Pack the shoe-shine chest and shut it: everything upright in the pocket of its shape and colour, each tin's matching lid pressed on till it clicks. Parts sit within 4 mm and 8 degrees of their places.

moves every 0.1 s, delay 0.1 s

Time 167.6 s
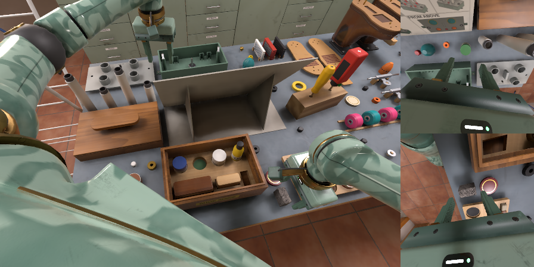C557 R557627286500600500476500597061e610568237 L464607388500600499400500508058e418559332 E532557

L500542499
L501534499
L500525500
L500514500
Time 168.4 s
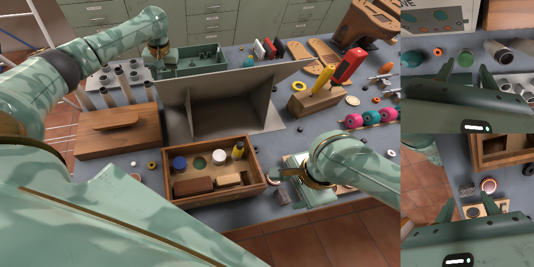C557 R557627286500600500476500597061e610568237 L464626388500600500400500508058e420566330 E532557

R498503500 L502503500
R497507500500500501500 L503507501
R497512499 L502512501
R499515500 L502516500
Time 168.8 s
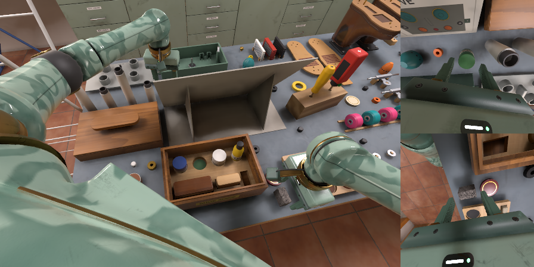C557 R556630286499600500476500597061e609570237 L465629388500600500400500508058e422567329 E532557

R499514500 L501514500
R500510499 L500510500
R500504499 L500505500501500500500
hold
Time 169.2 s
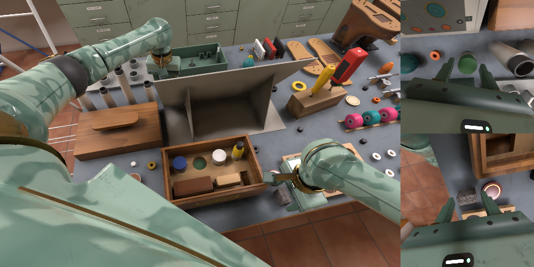C557 R556635286499600500476500597061e608573236 L465634388500600500400500507058e424569329 E532557

hold
R499500500500500500477 L500499499500500500478
hold
hold
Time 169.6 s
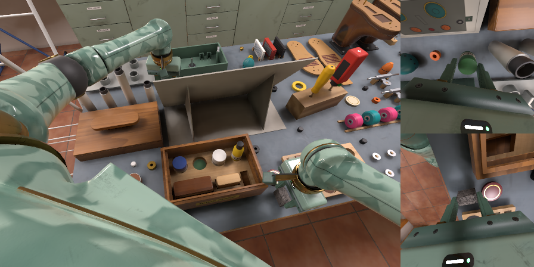C557 R556635286499600500476500597043e608573236 L465634388500600500400500508041e423569329 E532557

hold
R500499500500500500494
L500499500500500500494
hold
R500500499
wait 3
R500493500
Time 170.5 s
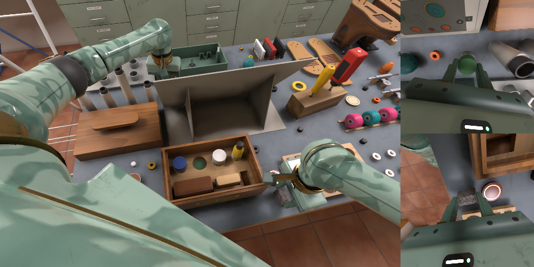C557 R556635286500600500476500597043e608573236 L465634388500600500400500508040e423569329 E532557

R500485500
R500473500
R498463501
R493457504499501500500
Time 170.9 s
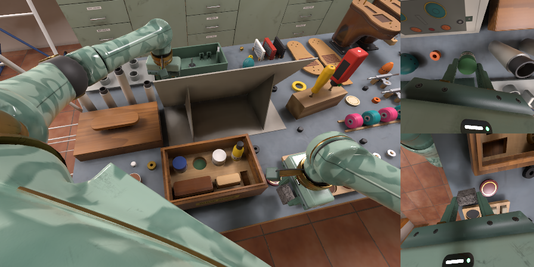C557 R555624286499600500476500597043e610566239 L465634388500600500400500508040e423569329 E532557

R487457507e497473524
R476464514498501499500e487477532
R467474519498502499500
R461484523498502499500
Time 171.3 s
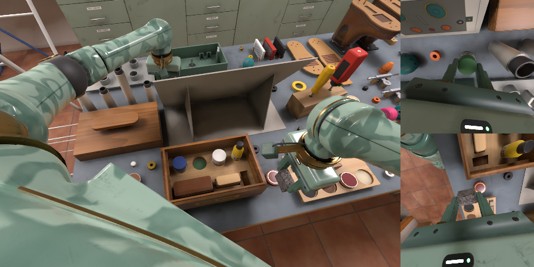C557 R546609292500600498478502598043e605556252 L465634388500600500400500508040e423569329 E532557

R459493524497502499500
R466505519498502500500
R477516512
R489521505
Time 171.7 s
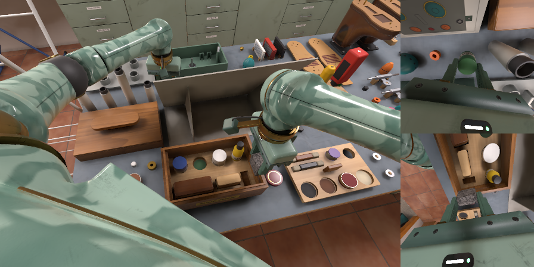C557 R531610300501600494481506598043e591555264 L465634388500600500400500508040e424569329 E532557

R497520501500500500500
R500512499500500500500
R500504499
hold
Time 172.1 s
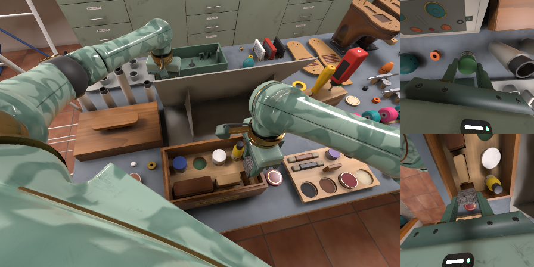C557 R531616300501600494481506598043e590559263 L465634388500600500400500508040e423569329 E532557

hold
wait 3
R502504499
R503510499e500511495
R503517499
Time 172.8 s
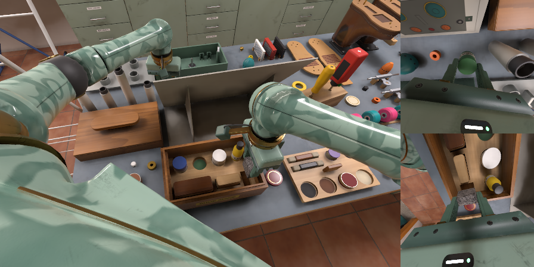C557 R531617300501600494481506598043e590561262 L465634388500600500400500508040e424569329 E532557

R501521499
R500520499
R500516499
R500509498
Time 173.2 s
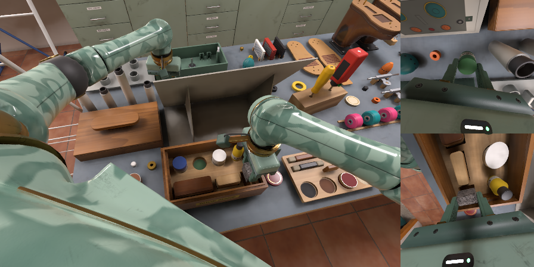C557 R532626300501600494481506598043e589567260 L465634388500600500400500508040e424569329 E532557

R500502499
hold
R500500500
hold
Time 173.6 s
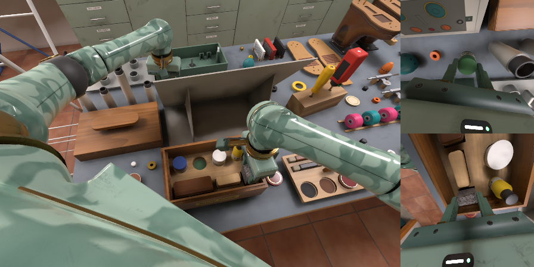C557 R532628300501600494481506598043e588568260 L465634388500600500400500508040e424569329 E532557

hold
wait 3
R500501499
R500503499
R500504499
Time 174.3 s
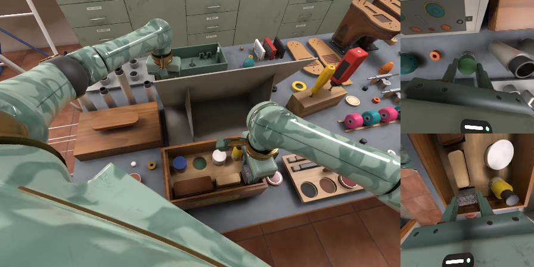C557 R532629300501600494481506598043e588568260 L465634388500600500400500508040e424569329 E532557

R500505499
R500505499
R500505499
R500505499
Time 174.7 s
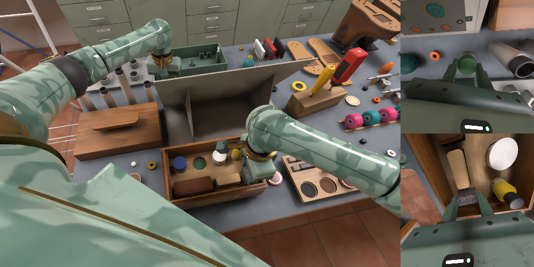C557 R532631299501600494481506598043e588570259 L465634388500600500400500508040e424569329 E532557

R500504499
R500504499
R500503499
R500502500
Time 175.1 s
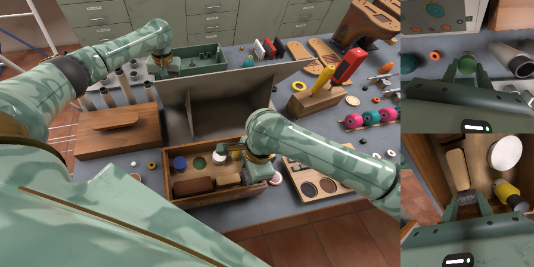C557 R532633299501600494481506598043e588571258 L465634388500600500400500508040e424569329 E532557

hold
R500499500
hold
hold
hold
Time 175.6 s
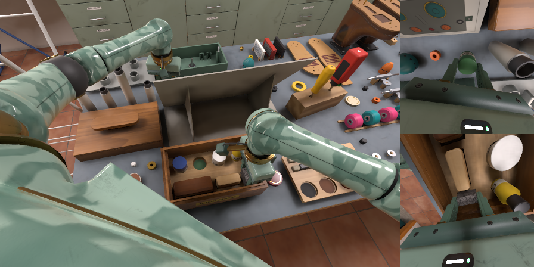C557 R532633299501600494481506598043e588571259 L465634388500600500400500508040e424569329 E532557

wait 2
R500500500500500500510
R499500499500500500505
hold
R500495499 L500495499
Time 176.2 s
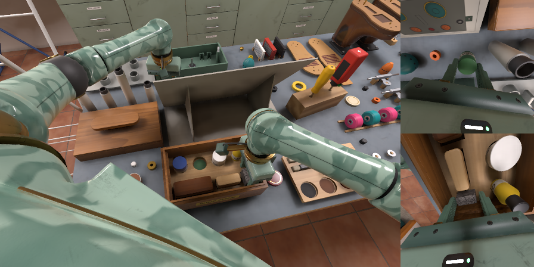C557 R532633299501600494481506598048e588571258 L465634388500600500400500508040e424569329 E532557

R500488500 L500489499
R500477501 L500480500
R500466501 L499473500
R504465502 L499469499
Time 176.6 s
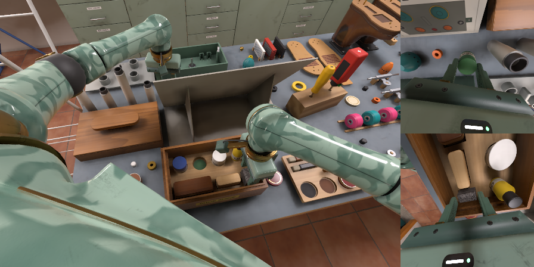C557 R532626300501600494481506598048e589565261 L465628388500600500400500508040e421566330 E532557

R509472502500499500494 L500469499
R522483502 L500469499
R536494503500500500495 L501469499
R545501503501500501500 L500469500
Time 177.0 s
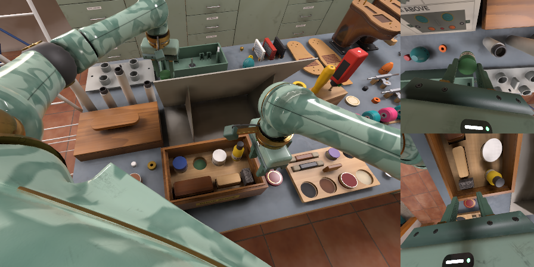C557 R539615301501600495480505598037e596559259 L465615388500600501400500508040e419561331 E532557

R549503503502500501495 L500470499
R552503504e523505474 L500475499
R552503504501499500495e519505475 L500482500
R551503504 L500491500
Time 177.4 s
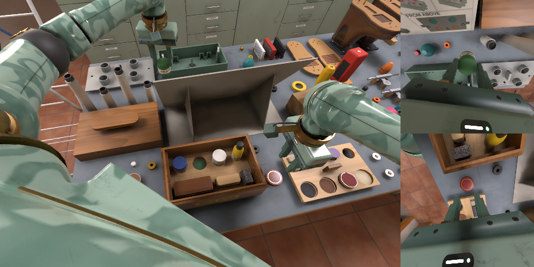C557 R560617303500600496480503598027e607561248 L465603388500600500400500508040e418556333 E532557

R552502504502500499495 L499497499
R551503504502500500500
R551503504502500500496 L500499500
R545504503
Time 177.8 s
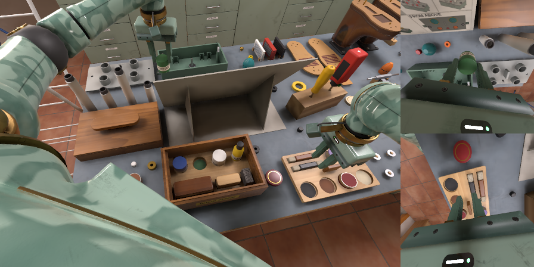C557 R583618305499600499479501598018e613561239 L465602388500600500400500508040e418556333 E532557

R536505502
R522509502501499500500
R510514501
R503511500
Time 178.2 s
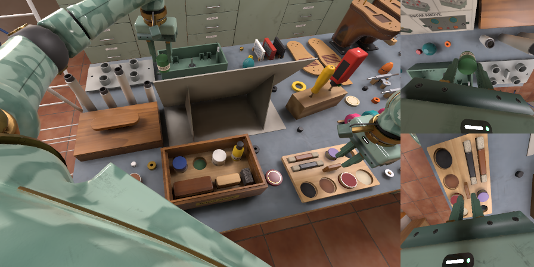C557 R596622306499600500478500598018e613563236 L465602388500600500400500508040e418556333 E532557

hold
hold
hold
R499500500
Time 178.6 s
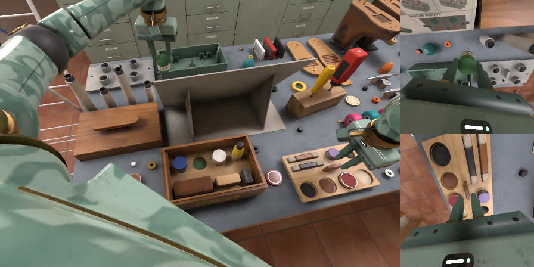C557 R597624306500600500478500598018e613563236 L465602388500600500400500508040e419556333 E532557

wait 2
R500499499
hold
L500499499e497493501
Le495484503
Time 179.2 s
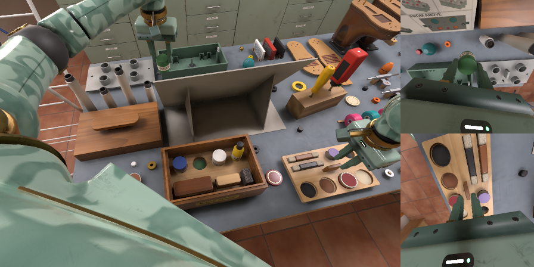C557 R597624306500600500478500598018e613564236 L465602388500600500400500508040e418555333 E532557

L499500499e494481503
Le494480502
L500500498499500500500e497481502
Le498481502
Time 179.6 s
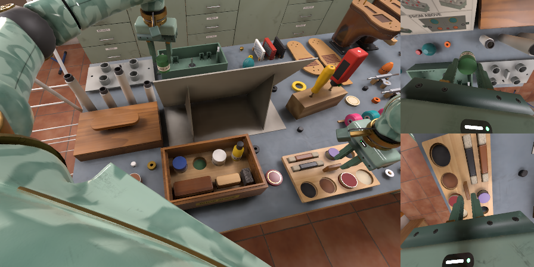C557 R597624306500600500478500598018e613563236 L466602388500600500400500508040e416546334 E532557

L499500499e499483502
Le500482502
Le501481502
L500499499500499499500e501482502
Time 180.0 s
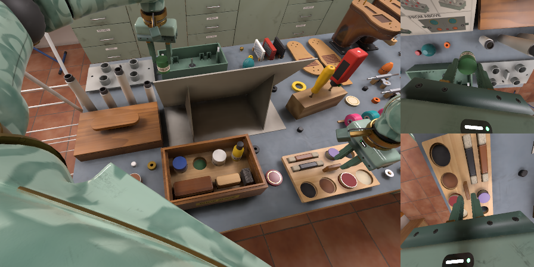C557 R597624306500600500478500598018e613564236 L465602388500600500400499508040e416538335 E532557

L500500498e502481502
Le502482501
Le505482502
hold
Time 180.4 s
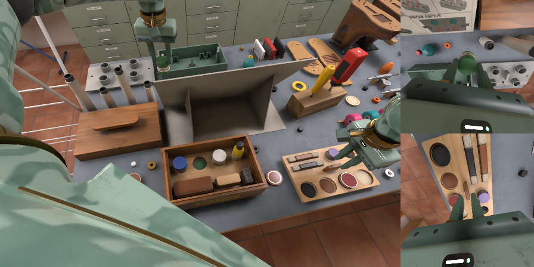C557 R597624306500600500478500598018e613563236 L465601388500600501400500508040e417530335 E532557

hold
hold
hold
L500493499
L500485499
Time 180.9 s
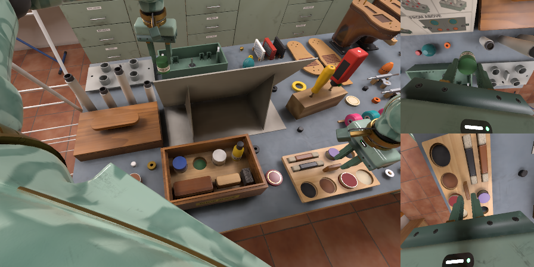C557 R597624306500600500478500598018e613563236 L465601388500600501400500508040e417529335 E532557

L500474499e499488499
L500465499499500500500e499484498
L500458500e500482498
L500457499e500481496
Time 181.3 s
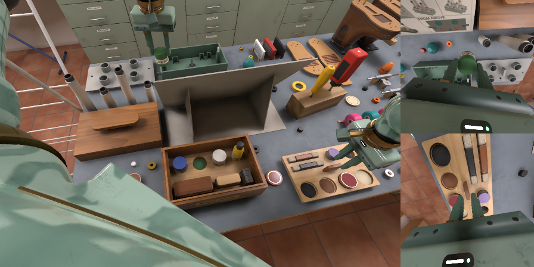C557 R597624306500600500478500598018e613563236 L465589388500600500400500507040e416523334 E532557

L501456497
L502457494500499501500
L505458487500496501500
L509462478500493500500
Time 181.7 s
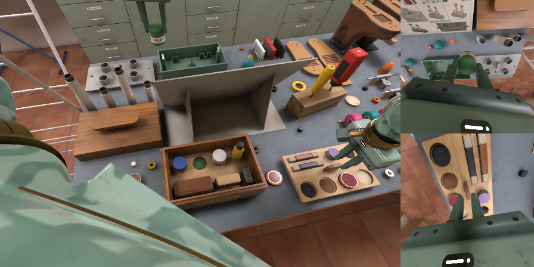C557 R597624306500600500478500598018e613563236 L466570386500600501400500506040e416515332 E532557

L513471467500490500500
L516481459499487500500
L518492454499485500500
L519499452499485500500e496487493
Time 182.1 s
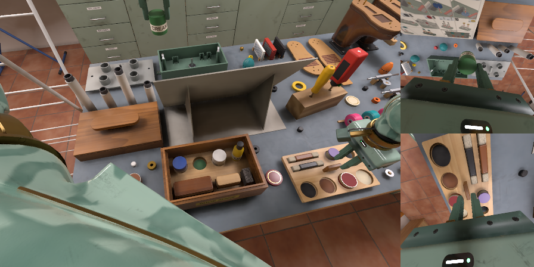C557 R597624306500600500478500598018e613563236 L472558371500600501401500489040e412509329 E532557

L519502451499485500500
L520503450499484500500
L520504449499484500500
L520504450499484500500
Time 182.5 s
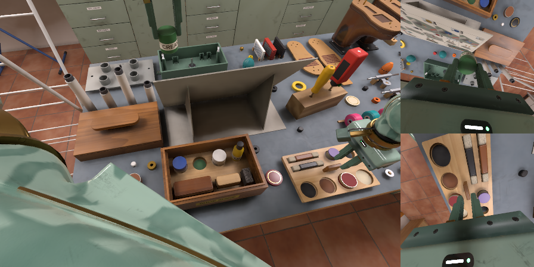C557 R597624306500600500478500598018e613563236 L481559351500600501406500467040e412503326 E532557

L520503451499484500500
L519505451499485500500
L519510452499485500500e520481498
L518516455499486500500
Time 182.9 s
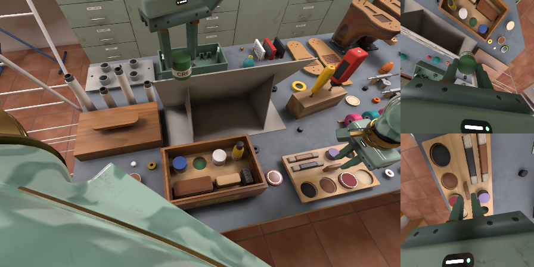C557 R597624306500600500478500598018e613563236 L490562330500600501416500446040e419496325 E532557

L515524462499488500500
L512533469499490500500
L508539479499493499500
L504542487499496499500
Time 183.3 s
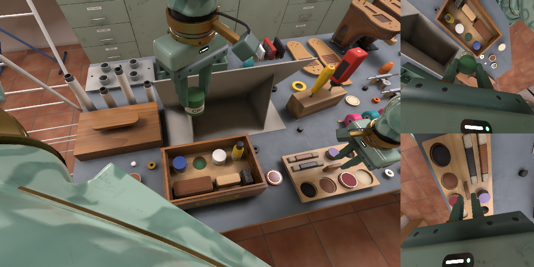C557 R597624306500600500478500598018e613563236 L496574315499600500426500433040e430495329 E532557

L502544493
L501544497e514529516
L500543499e511533515
L499543499e511536513
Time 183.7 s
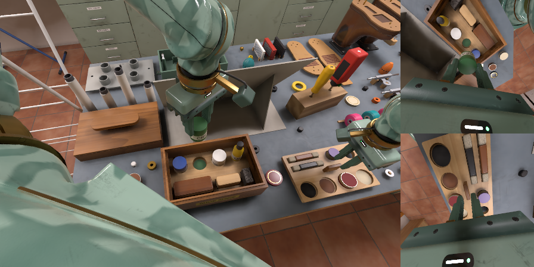C557 R597624306500600500478500598018e613563236 L497593313500600499427499431040e436507335 E532557

L499544499e507541513
L500543499e506543510
L500542499
L500540499e505535505
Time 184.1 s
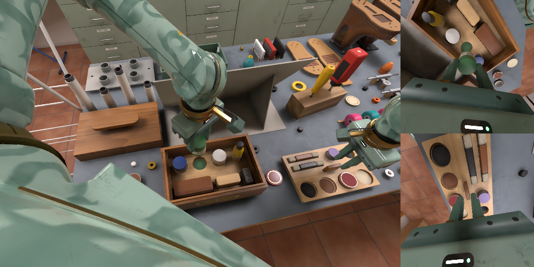C557 R597624306500600500478500598018e613564236 L498612313500600499427499431040e440524340 E532557

L499532499501500500500e501533503
L499521499e500524501
L500510500e500511500
L500504499e501504500
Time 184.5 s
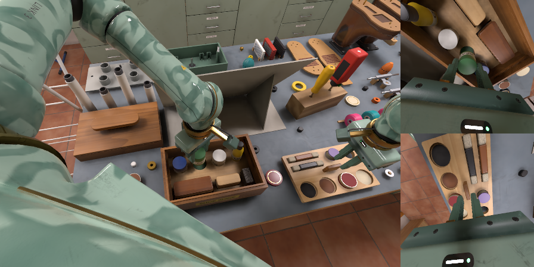C557 R597624306500600500478500598018e613563236 L497624312500600500428500431040e440534341 E532557

hold
hold
hold
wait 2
L500500500
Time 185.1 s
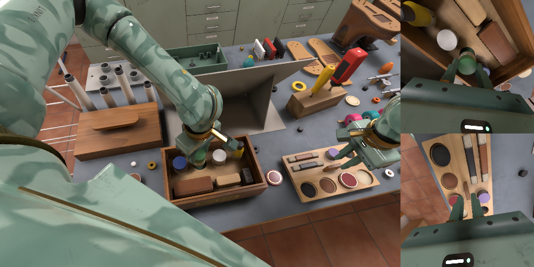C557 R597624306500600500478500598018e613564236 L498625312500600500427500431040e440534341 E532557

L501501499
L501503498
L502503498
L502504499
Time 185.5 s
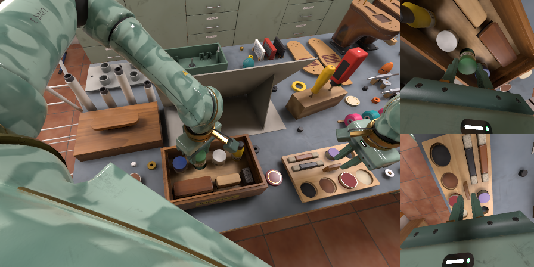C557 R597624306500600500478500598018e613564236 L498626312500600500427500431040e441535341 E532557

L501504499
L500504499
L500504499
L500505499
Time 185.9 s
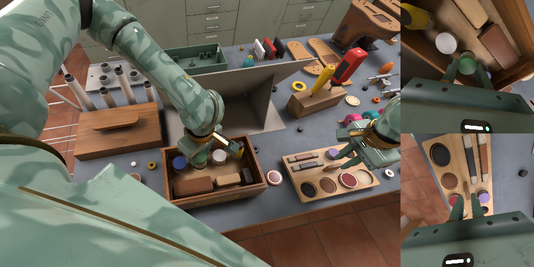C557 R597624306500600500478500598018e613564236 L499628312500600500427500431040e442536341 E532557

L500505500500499500500
L500504500
L499504500
L499504500
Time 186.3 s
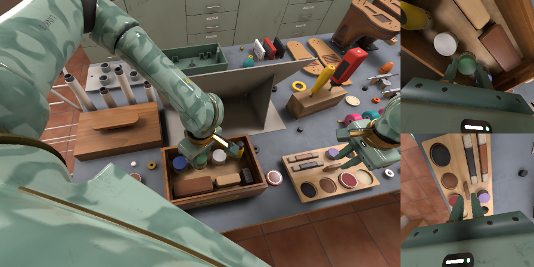C557 R597624306500600500478500598018e613564236 L499630312500600500428500431040e443538341 E532557

L500504499
L500502499
hold
hold
hold
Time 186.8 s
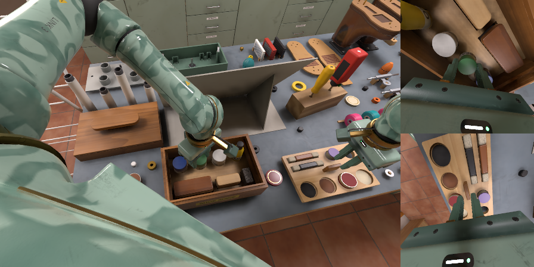C557 R597624306500600500478500598018e613564236 L499631312500600500428500431040e443539341 E532557

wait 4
L500500500500500500511
hold
hold
L500499499
R500502500 L500496499
